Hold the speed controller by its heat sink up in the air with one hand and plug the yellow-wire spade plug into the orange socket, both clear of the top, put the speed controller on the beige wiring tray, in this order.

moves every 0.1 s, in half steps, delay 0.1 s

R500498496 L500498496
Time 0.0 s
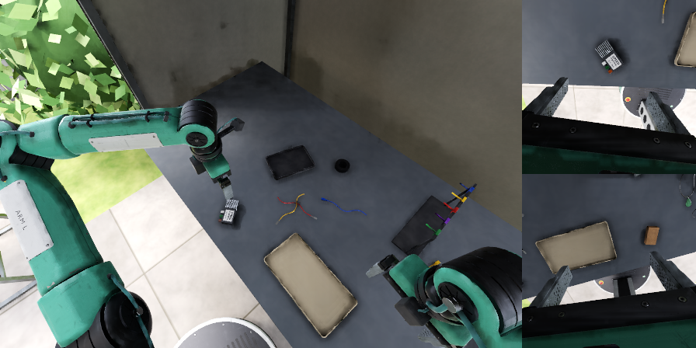C558 R558627257500600500553500415110e582585168 L466639333500600500553500415110e373589323

B499504500
L498498498 B498515500
B495530500
B493544500
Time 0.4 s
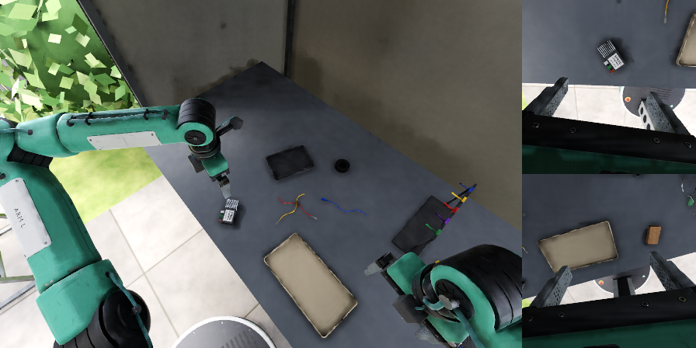C558 R555627261500600501553501415110e578585173 L463639337500600501553501415110e369589327

R491498507 B492553500
B492558500
B491556500
B492551500
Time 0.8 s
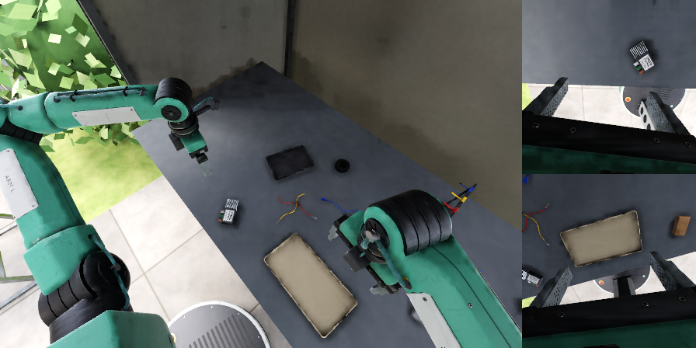C558 R538627281500600500553500415110e562585191 L446639357500600500553500415110e354589345

B494541500
B496529500
B498513500
hold
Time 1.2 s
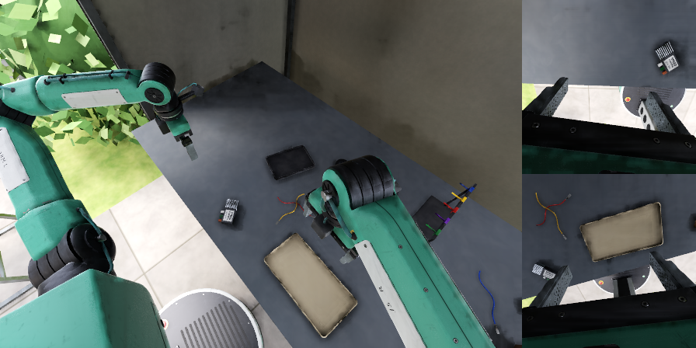C558 R529627290500600500553500415110e554585200 L437640367500600500553500415110e346588355

hold
hold
hold
hold
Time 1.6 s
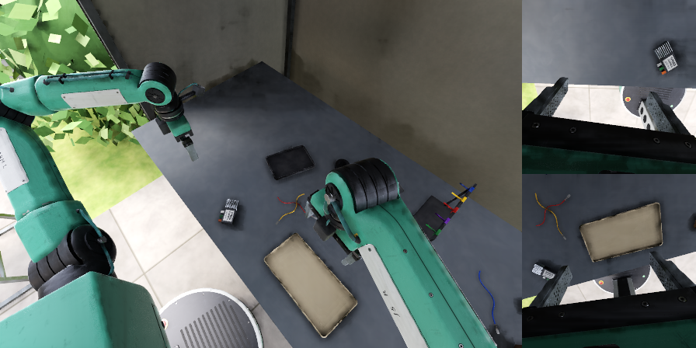C558 R530627290500600500553500415110e554585201 L438639366500600500553500415110e345589355

hold
hold
hold
hold
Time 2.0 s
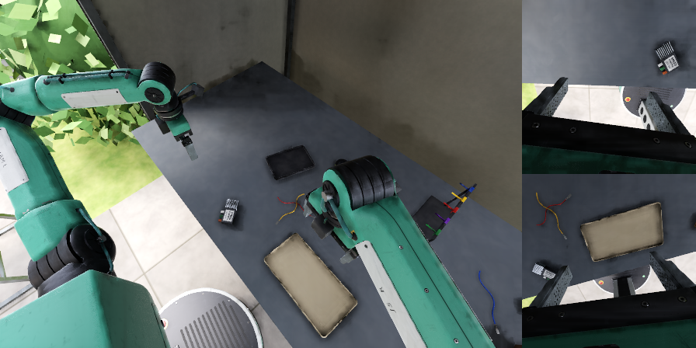C558 R530627290500600500553500415110e554585200 L438639366500600500553500415110e345589355

hold
hold
L498500496500498500500
L498504496498496498500
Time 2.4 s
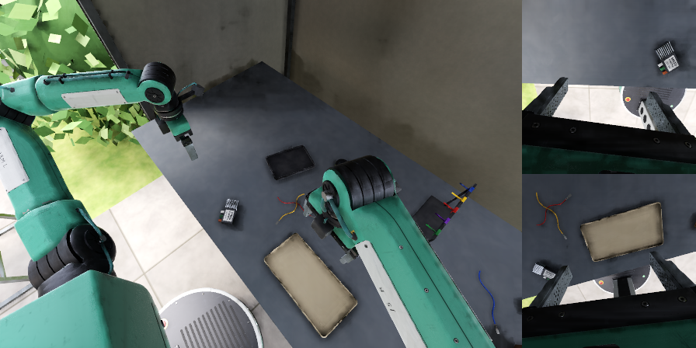C558 R530627290500600500553500415110e554585200 L438639366500600500554500416110e345589355

L496508498496492496500
L496514498492488497500e494520505
L496518496490486497500e495526507
L496524496488484497500e493536509
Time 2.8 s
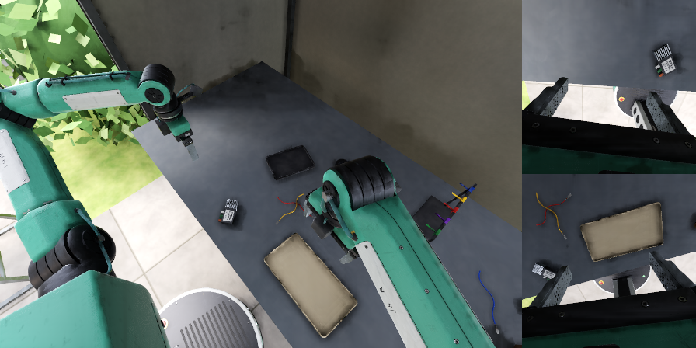C558 R530627290500600500553500415110e554585200 L437643366503600494560494420110e344593355

L497528494488480497500e495542511
L501532492485478496500e493550511
L505536487483478496500e497552512
L510540485480478498500e502554516
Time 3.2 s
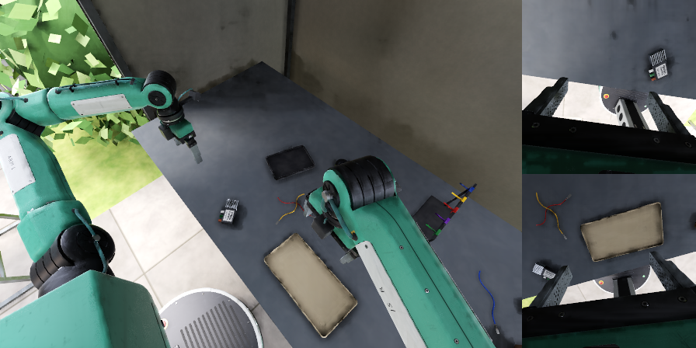C558 R530627290500600500553500415110e554585200 L438650365507598484571484432110e342602357

L516540482480478498500e508556517
L522542477478478501500e514560520
L527542473478480503500e523558524
L531540468478480505500e529552525
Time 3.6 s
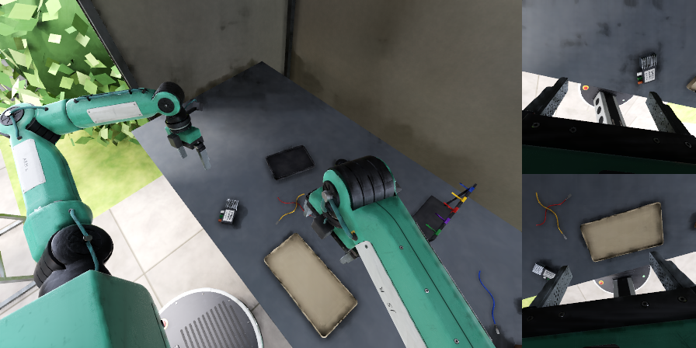C558 R530627290500600500553500415110e554584200 L442659361511595470581474447110e345613361

L536538466479482506500e535552524
L540536463481484506500e541548525
L540534461483486508500e543544527
Re500502504 L542530459483486512500e549532527
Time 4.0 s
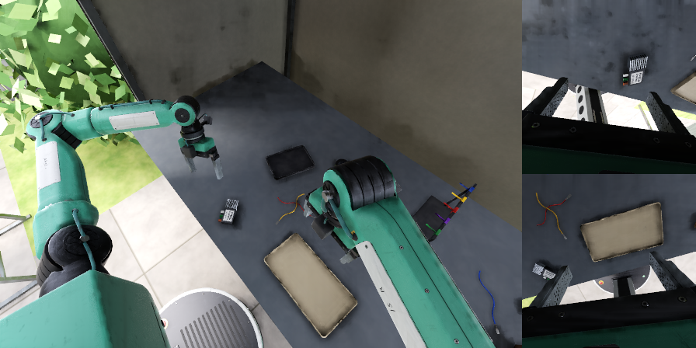C558 R530627290500600500553500415110e554584200 L451668353510590457588472462110e352623366

L542524461487488514500e552520528
L544522459488488516500e560516527
L543520457490490517500e566506529
L534516464494492517500e555498522
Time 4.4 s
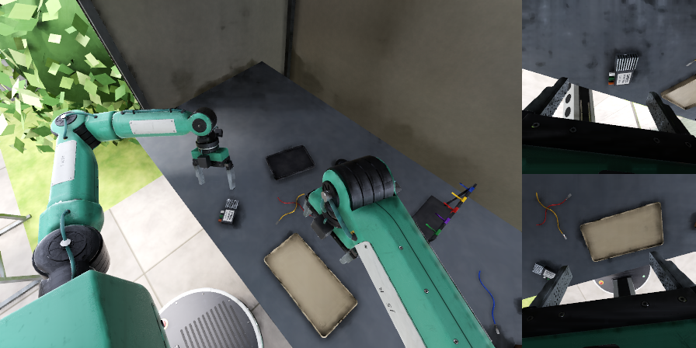C558 R530627290500600500553500415110e554585200 L459673346504587450593479471110e363626371

L527512469496492517500e550494518
L523512471498492516500e548492517
L522510477502492514500e548488515
L516506482502494514500e540486512
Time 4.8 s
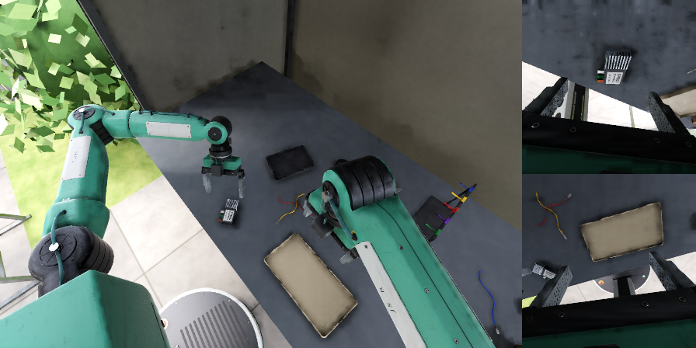C558 R530627290500600500553500415110e554585201 L465676340497586449597490477110e373624374

L512504484501494512500e535486510
L509502487503496510500e531488508
Re500502500 L507502491503496508500e525488505
L505500493503496508500e521488504
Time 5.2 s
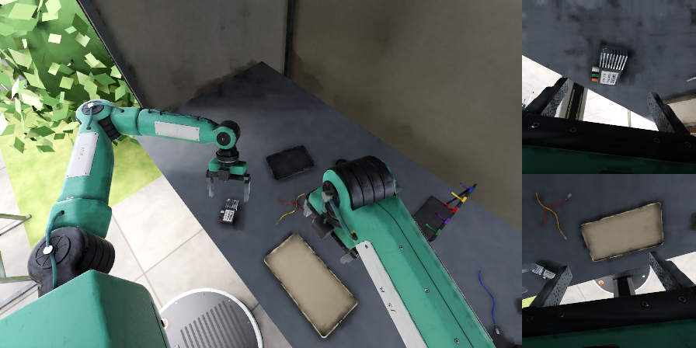C558 R530627290500600500553500415110e554585200 L467677338492586450598498480110e379621375

hold
L502498496
hold
hold
hold
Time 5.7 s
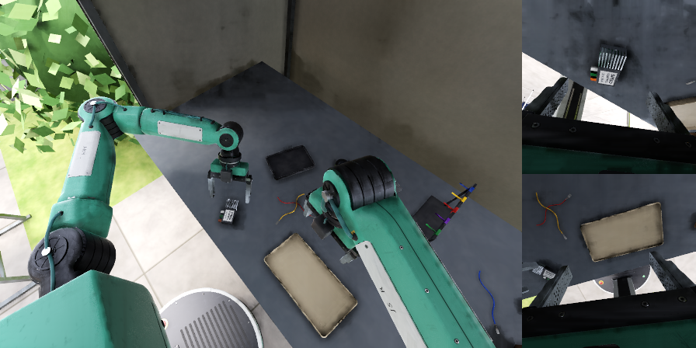C558 R530627290500600500553500415110e554585200 L468677338491586451598500481110e380620376

hold
hold
L498496496
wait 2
L500498496
hold
R498500498500500500460 L500498498500500500460
R490518515500498500460 L500500498500500500460
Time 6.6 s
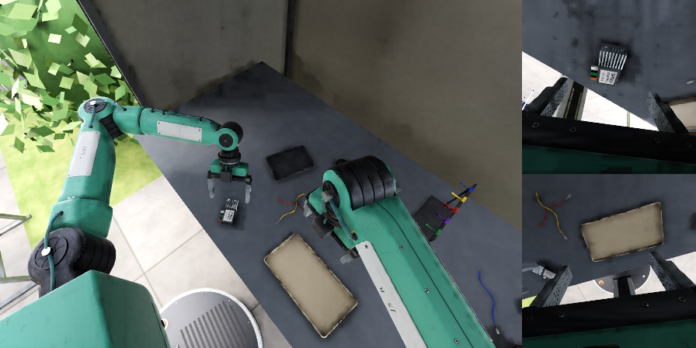C558 R530627290500600500553500415109e554585201 L468677338491586451598500481109e380620376

R478540535500496500460 L498504498500500500460
R470558552500490500460 L498508498500500500475
R465566560500486500460 L500508498
R461570563502484500469 L500506496
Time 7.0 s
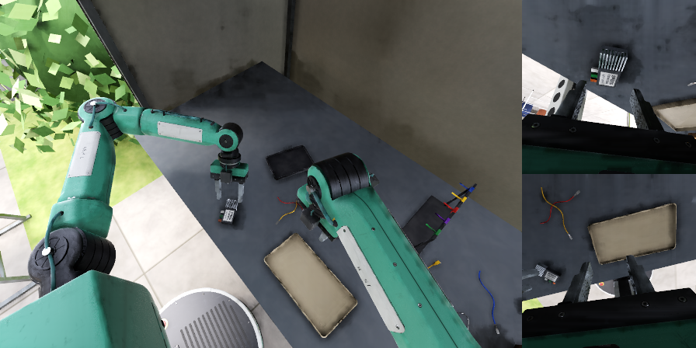C558 R524639300500600499559500419029e552590212 L467678338491586450598500481062e380620376

R463570563502484500500 L500504496502500500500
R461574565502484500500 L500504496
R463574565502484500500e468538570 L500506498
R465578560502484500500 L498506498
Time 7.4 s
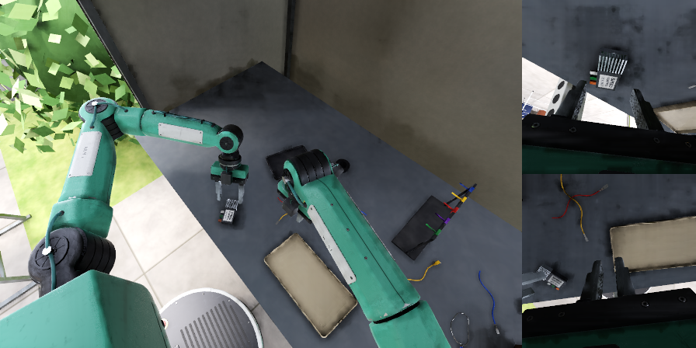C558 R516655314500600500568500426017e546599226 L468680337491587451598500481062e381621376

R468580554502484500500 L498506498
R475586541500484500500 L500504498
R481590530502484500500 L500504498
R488586517502488500500 L500506496
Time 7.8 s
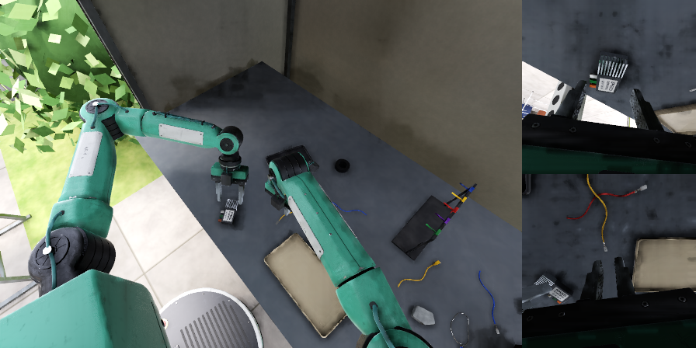C558 R511673324500600499576500435017e541609237 L467682338491587451598500481062e381621376

R495576507 L500506496
R498564502 L500506496
R498550498 L500506498
R498530498 L498506498
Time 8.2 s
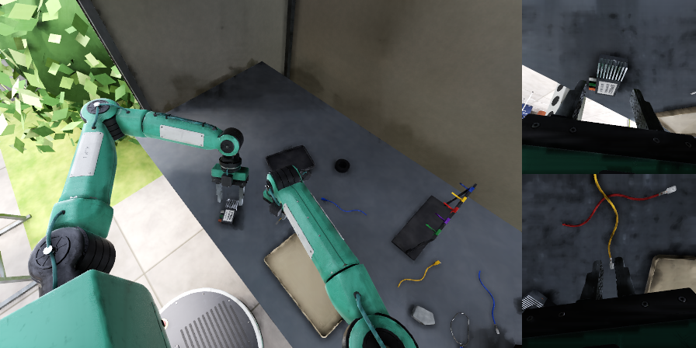C558 R510688326500600500577500437017e540618239 L467683337491587451598500481062e381622376

L498504498
L500502496
R500496496500498500500
L500498498
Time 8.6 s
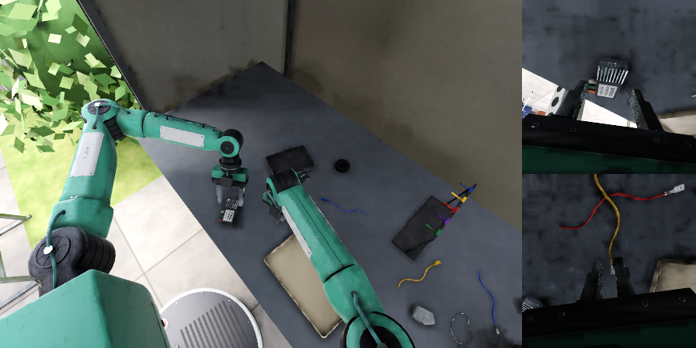C558 R510689326500600500578500437017e539618239 L467684337491587451598500481062e381622376

hold
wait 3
R500496496
hold
hold
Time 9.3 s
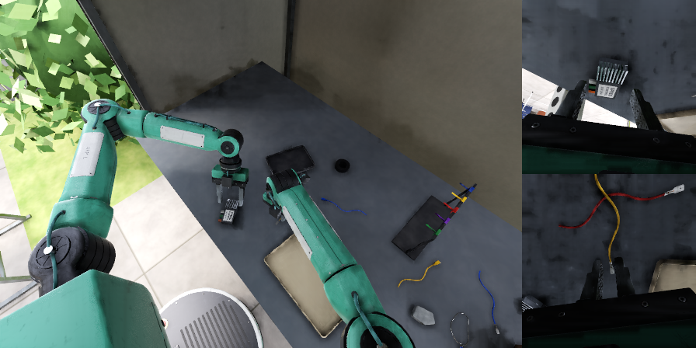C558 R510689326500600500578500437017e540618239 L467684337491587451598500481062e381622376

hold
L500500498
R500502496 L500504498
R500504496 L498508498500502502500
R500504496 L498510498
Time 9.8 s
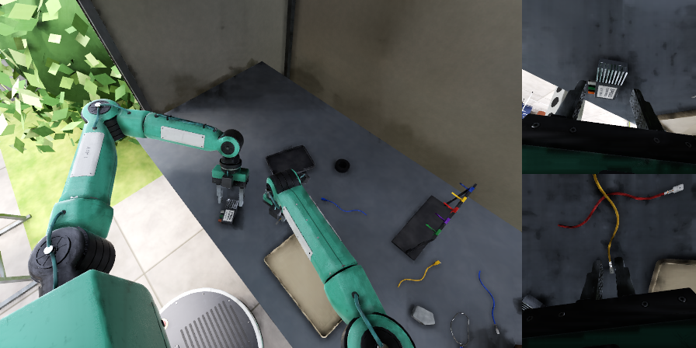C558 R510689325500600500578500437017e540619239 L467685338490587451598500481062e381622376

R500504496500502500500 L500510496
R499504494 L500510496
R500502496 L500510498
R500502496 L500510498
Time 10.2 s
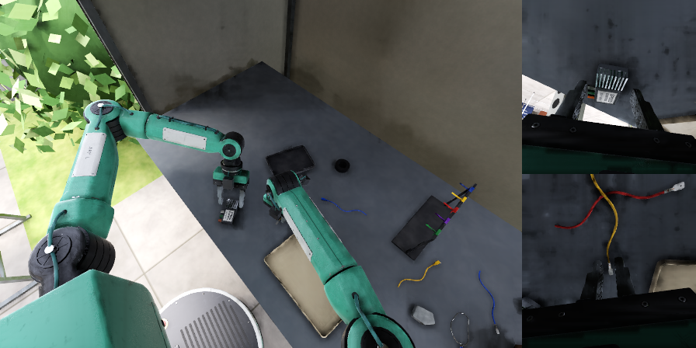C558 R510691325500600500577500437017e540619238 L467688337490587451598501480062e382623376

R500504498 L500510498
R500504498 L500510498
R498504498 L500510498
R498504496 L498510498
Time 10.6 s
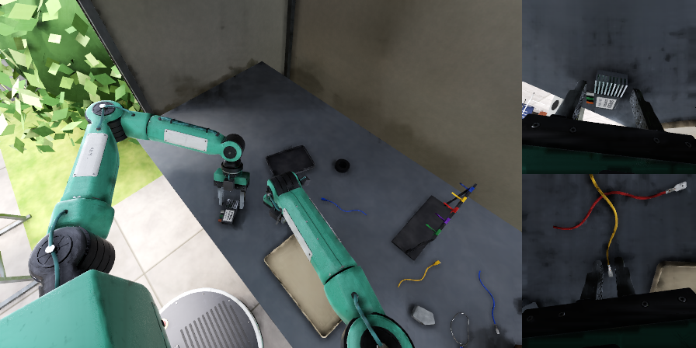C558 R510692325500600500577500437017e540620239 L467691338490587451598501480062e382624376

R500504496 L498510498
R500504498
R500504498
R500506498
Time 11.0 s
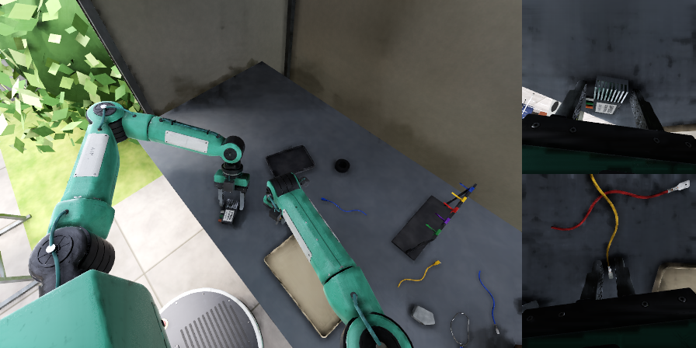C558 R510693325500600500577500437017e540621239 L467692338490587451598501480062e382624376

R500506498
R500498498
hold
hold
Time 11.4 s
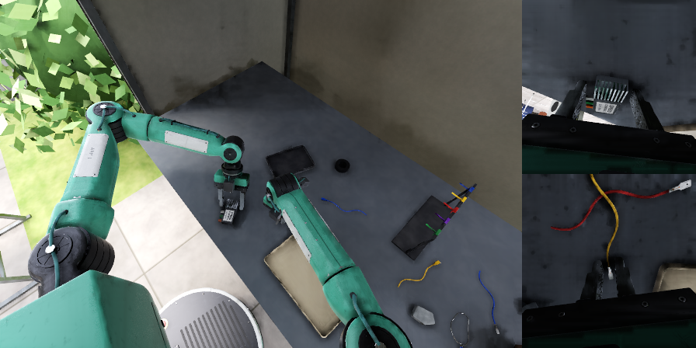C558 R510693325500600500577500437017e540621239 L467692338490587451598501480062e383624376

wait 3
L500500498
R500498496502500500483 L500502496500500498460
L500500496500500498460
L500498498500500500460
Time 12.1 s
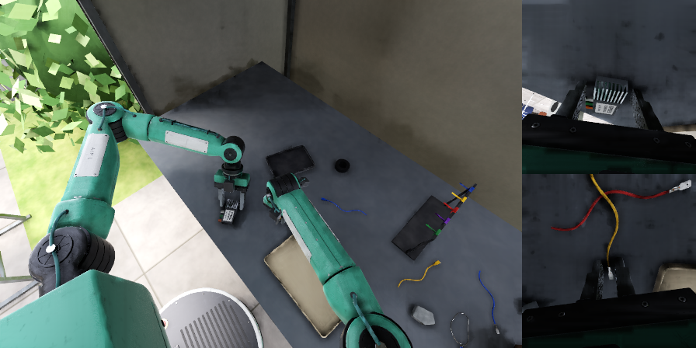C558 R510693325500600500577500437017e540621238 L467693338490587451598500480042e382624376

L500498498500500500490
L500498498500500500490
L500498498500500500490
hold
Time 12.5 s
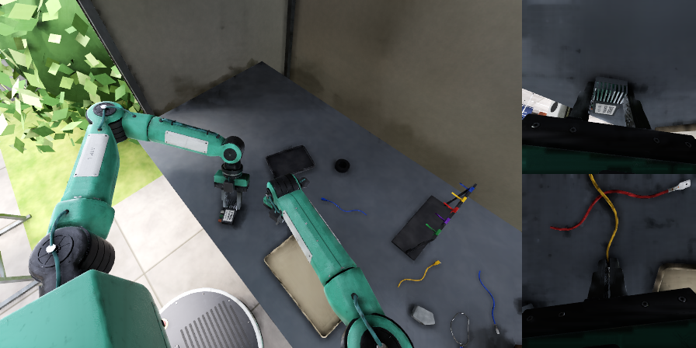C558 R510693325500600500577500437003e540621238 L467693338490586451598500480039e382624376

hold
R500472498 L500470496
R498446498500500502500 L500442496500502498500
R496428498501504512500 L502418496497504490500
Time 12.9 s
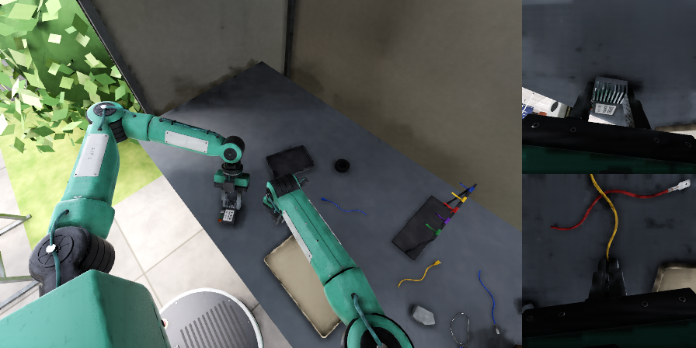C558 R510690325500600501577500437003e540618238 L467689338490587451598500480039e381623376

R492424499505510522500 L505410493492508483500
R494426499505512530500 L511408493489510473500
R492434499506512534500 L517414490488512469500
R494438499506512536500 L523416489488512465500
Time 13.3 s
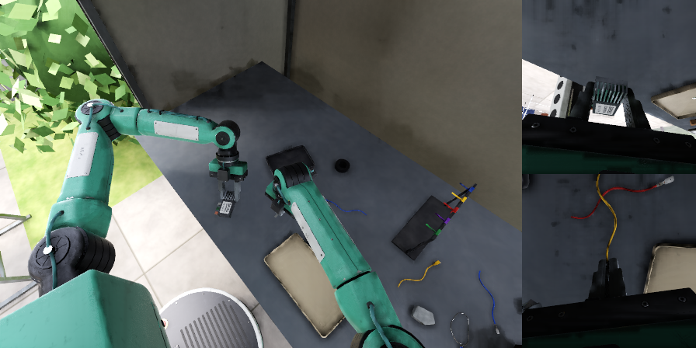C558 R509675325483599504572515432003e544616233 L469671337500584446595484475039e376621375

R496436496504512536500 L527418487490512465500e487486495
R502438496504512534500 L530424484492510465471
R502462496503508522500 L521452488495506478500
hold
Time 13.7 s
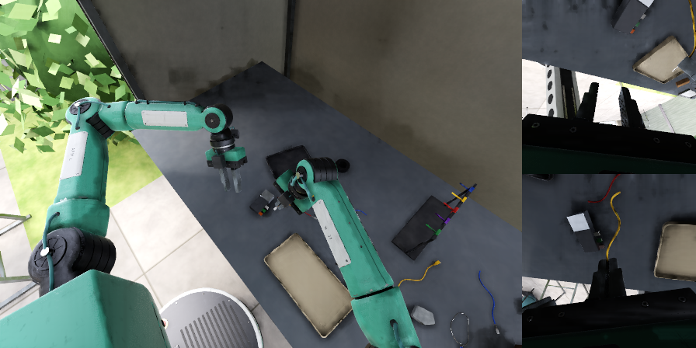C558 R509662325461591509560533427003e548618228 L475655334516579441586459469013e373618374

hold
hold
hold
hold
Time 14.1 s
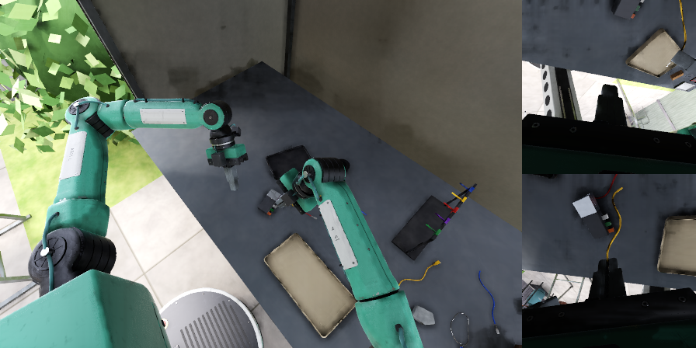C558 R508662325459591509559534427003e548619228 L475654335516579440586459469000e373618374

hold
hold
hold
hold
